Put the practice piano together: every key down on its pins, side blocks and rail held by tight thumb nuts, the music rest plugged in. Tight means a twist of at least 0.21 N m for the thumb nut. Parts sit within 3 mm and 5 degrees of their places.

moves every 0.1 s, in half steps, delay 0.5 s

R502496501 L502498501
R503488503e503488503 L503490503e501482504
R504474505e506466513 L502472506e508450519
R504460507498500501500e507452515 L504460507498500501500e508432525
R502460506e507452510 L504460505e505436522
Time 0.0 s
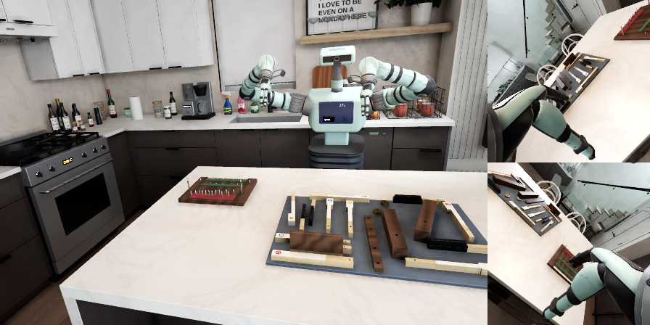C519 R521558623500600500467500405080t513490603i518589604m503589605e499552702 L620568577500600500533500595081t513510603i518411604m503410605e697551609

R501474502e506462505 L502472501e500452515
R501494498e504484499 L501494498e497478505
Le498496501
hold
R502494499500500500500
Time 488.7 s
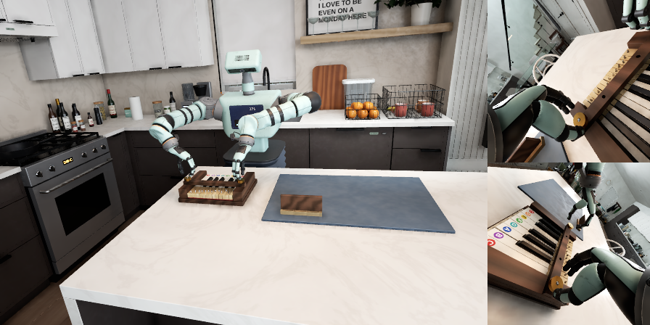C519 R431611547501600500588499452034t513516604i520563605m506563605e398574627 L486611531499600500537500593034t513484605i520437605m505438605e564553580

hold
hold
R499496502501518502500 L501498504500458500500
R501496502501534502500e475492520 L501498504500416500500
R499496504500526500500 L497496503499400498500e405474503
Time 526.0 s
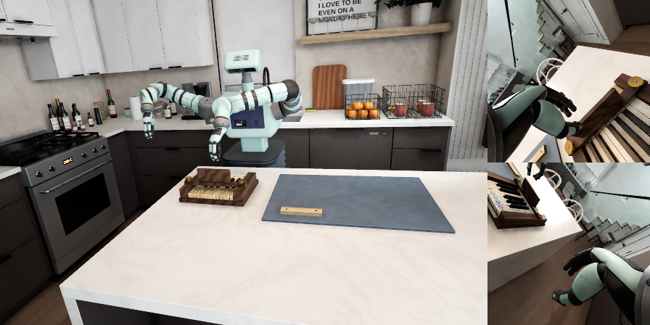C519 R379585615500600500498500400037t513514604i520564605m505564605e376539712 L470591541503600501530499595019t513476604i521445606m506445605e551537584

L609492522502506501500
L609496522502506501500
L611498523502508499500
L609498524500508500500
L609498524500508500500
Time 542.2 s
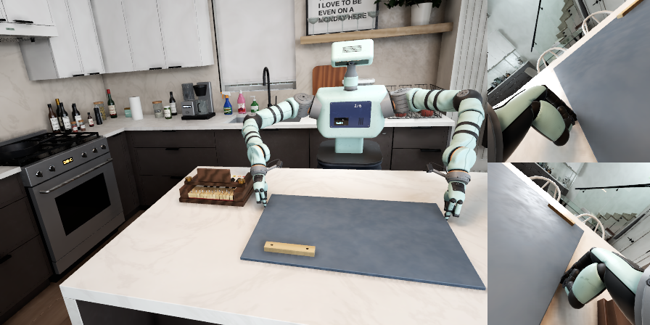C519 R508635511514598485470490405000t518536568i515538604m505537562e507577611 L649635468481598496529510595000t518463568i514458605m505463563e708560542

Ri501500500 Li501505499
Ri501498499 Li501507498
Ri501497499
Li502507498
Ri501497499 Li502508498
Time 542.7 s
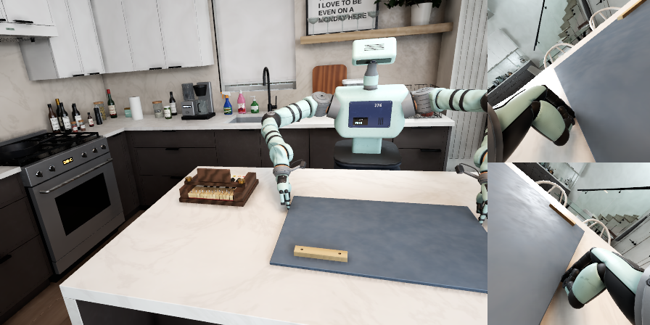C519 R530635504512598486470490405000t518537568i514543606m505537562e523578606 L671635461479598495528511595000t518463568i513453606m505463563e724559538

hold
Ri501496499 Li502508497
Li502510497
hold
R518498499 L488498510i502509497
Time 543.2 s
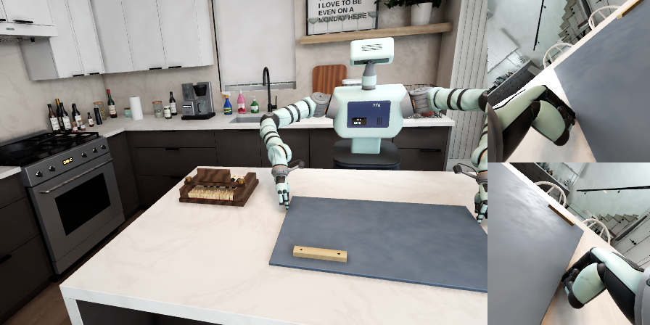C519 R527635505513598485470490405000t518537568i514543605m505537562e523577606 L668635461480598495528510595000t518463568i514456606m505463563e723559538

R506498506i501494498 L498498507i502510496
R495496512 L507496502501504502500i502511496
R486490515i501494498 L515490502i502511496
R481480512i501496498 L519480500i501508497
R482470510i500501500 L519472500i499497501
R485464507i499503501 L515466500
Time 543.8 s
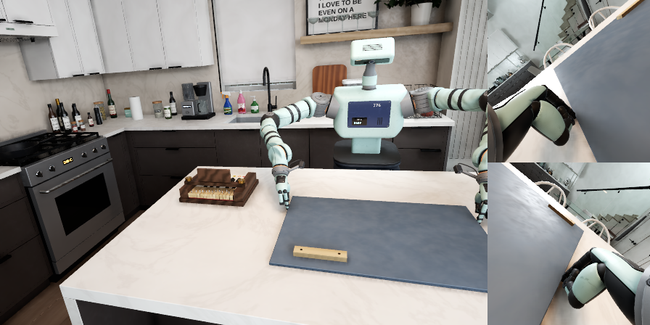C519 R527635505514598485470490405000t518537568i514543605m505537562e523577606 L668635461480598495528510595000t518463568i514456606m505463563e724559538

R491464505 L512464498
R493468504 L508468500i499496502
R497480503 L505480503
L503492503
hold
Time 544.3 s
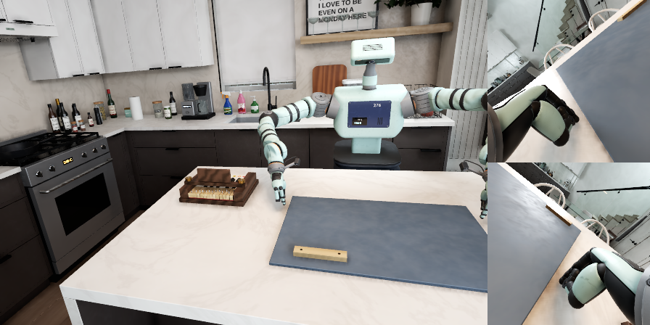C519 R523630507515598485471489405000t518537568i515537603m505537562e521575609 L672631460479598496530510595000t518463568i516465603m505463563e727558539

hold
R501480502 L501480504
R501460504 L501460504
R501440510 L503442510
R502426520503498501500 L508428519502502499500e514464512
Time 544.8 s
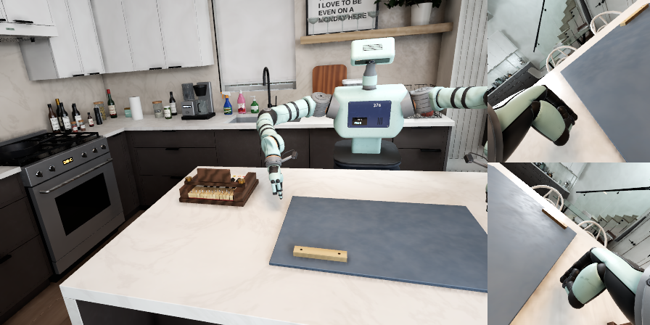C519 R522626508515598485471490405000t518537568i514540604m505537562e520573610 L674626460479598496530510595000t518463567i515460604m505463563e729557540

R504418532 L515416529501504497500
R504416547503496503500 L525414540501506496500
R504418561504492505500 L532420551500506494500
R505424572504492505500 L537426560500508494500
R503436579506492505500 L542436567500510494500
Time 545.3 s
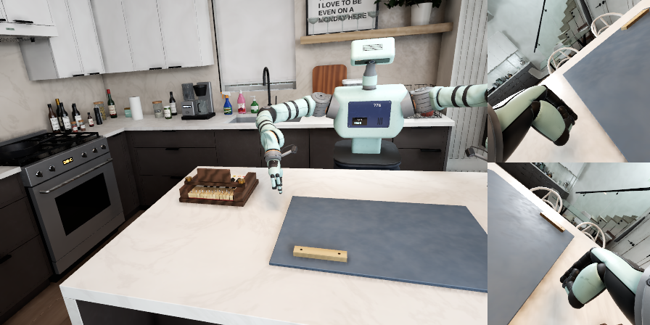C519 R522616508514598485471490405000t518537568i514540604m505537562e519567612 L674617461479598496530510595000t518463567i515460605m505463563e732551543

R505444584506490505500 L545444572501510491500
R504452589506490506500 L548454575503510491500
R504460593506490506500 L551460576503510491500
R506466594508490506500 L551466578501510491500
R505472597508488506500 L553472582503512491500
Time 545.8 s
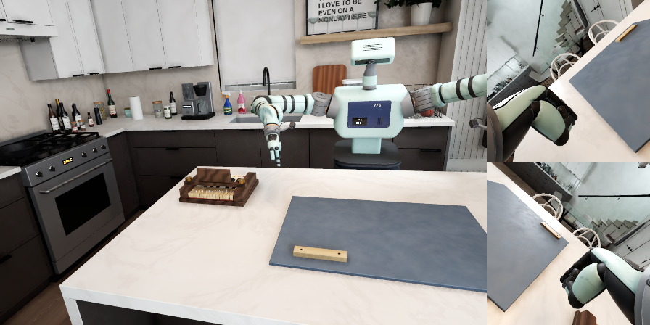C519 R523596524511599488477491403000t518537568i514540604m505537562e515556627 L683596473483599497536509593000t518463567i515460605m505463563e746541555

R505478599508488506500 L553478582503512491500
R505484597508490506500 L553484582503512491500
R504490587508490504500 L548490573503510491500
R502496575508492504500 L542496560504508492500
R502508554507494502500 L530508543505506494500
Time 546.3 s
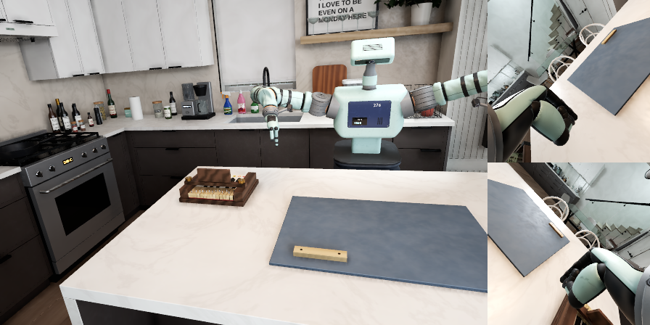C519 R524585548505600493486494401000t518537568i514540604m505537562e515547650 L696585494491600498545506589000t518463567i515460605m505463563e760540573

R502514533504496501500 L519514528503504495500
R500510515 L508510512
R499502504
hold
hold
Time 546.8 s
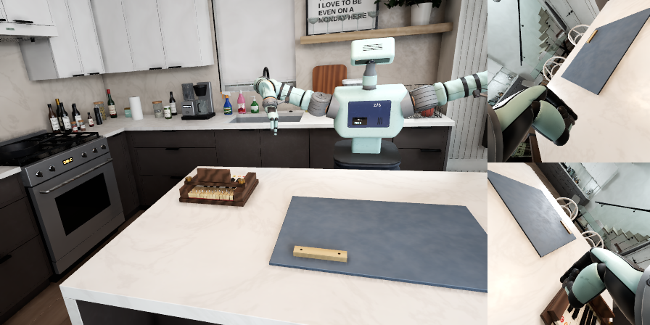C519 R524582571500600499494499400000t518537568i514540604m505537562e521540669 L709583513499600500553501585000t518463567i515460605m505463563e769544589

Li500499500
Lt500500506i499492502m500500503
Lt498507524i499476504m499498517
Lt496528536i501466503m498481535
Lt496543530i503462499m498454538
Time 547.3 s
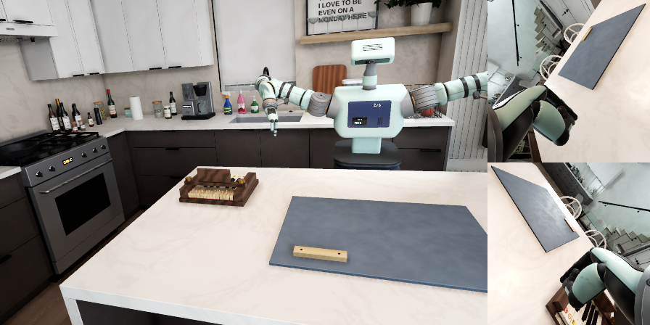C519 R524585574500600500496500400000t518537568i514540604m505537562e522539671 L711585515500600500554499584000t518463567i515460605m505463563e770545591

Lt497540515i503473497m499455526
Lt499526501i503483496m500464509
Lt499512497m500482500
hold
hold
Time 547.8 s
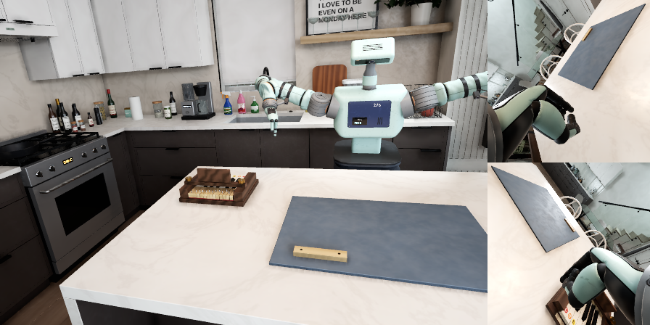C519 R524585574500600500496500400000t518537568i514540604m505537562e522539670 L711585515500600501554499584033t514484603i515428608m504448597e770545591

Lt500501500m500499500
Ri500501500
Rt500501506i499508502m500500503
Rt498493524i499524504m499501518
Rt496473536i501538503m498519536
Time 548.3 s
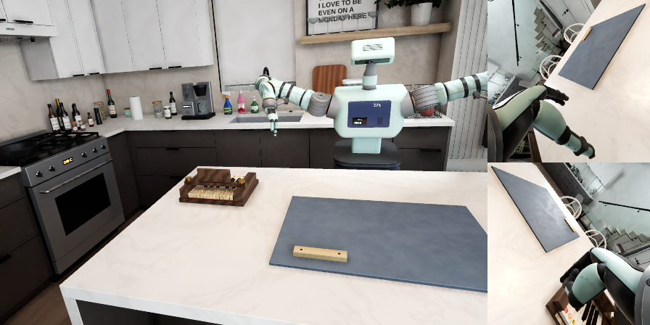C519 R524585574500600500496500400000t518537568i514540604m505537562e522539671 L711585515500600500554499584081t513511603i518411604m503410605e770545591

Rt496457529i503540498m498546538
Rt497460514i504528496m499546525
Rt499473501m500535509
Rt499488498i502506498m500518500
hold
hold
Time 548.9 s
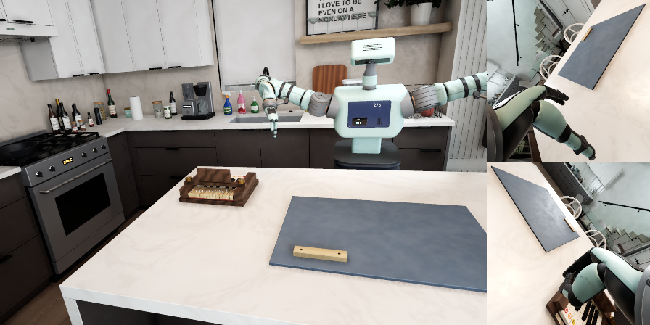C519 R524585574500600500496500400018t515525597i514568608m504543589e522539670 L711585515500600500554499584081t513511603i518411604m503410605e770545591

Rt500499500m500501500
hold
hold
hold
hold
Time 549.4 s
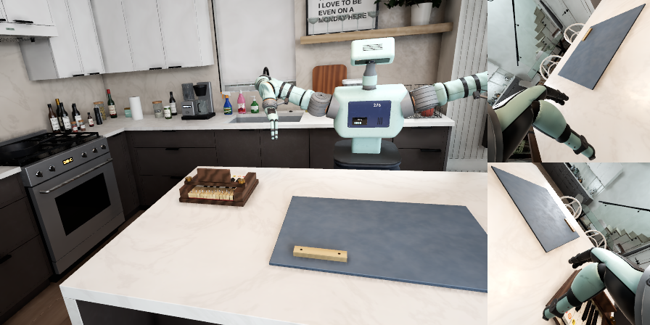C519 R524585574500600500496500400080t513490603i518587605m503589605e522539670 L711585515500600500554499584081t513511603i518411604m503410605e770545591

hold
hold
hold
hold
hold
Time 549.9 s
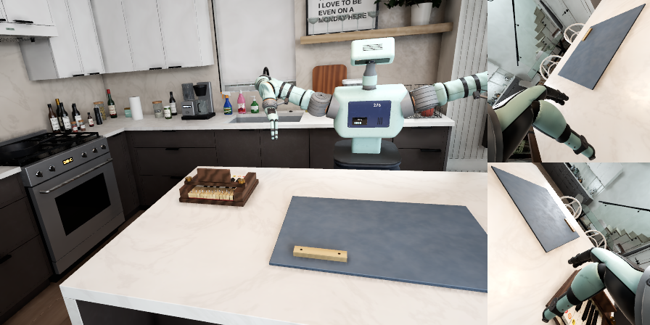C519 R524585574500600500496500400080t513489603i518586605m503589605e522539670 L711585515500600500554499584081t513511603i518411604m503410605e770545591

hold
hold
hold
hold
hold
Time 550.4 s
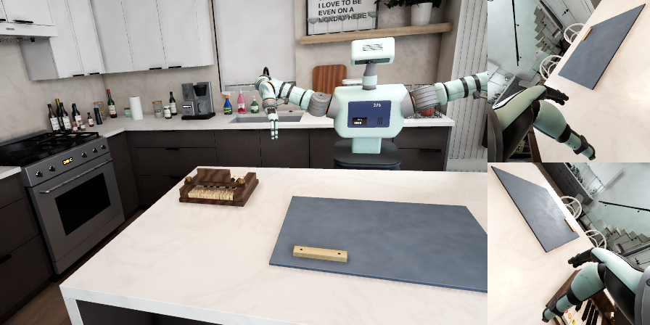C519 R524585574500600500496500400080t513490603i518586605m503589605e522539670 L711585515500600500554499584081t513511603i518411604m503410605e770545591

done
